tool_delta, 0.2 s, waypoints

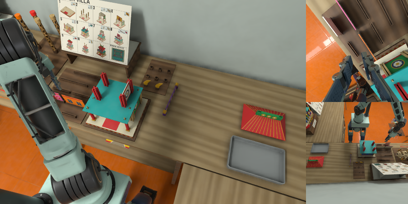R -475 756 551, 1 100 -1, 61 0 79, 26. Base. Camera 1745, -2 85 53, 100 3 0

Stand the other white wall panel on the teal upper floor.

R578445554499502466500 B500500500
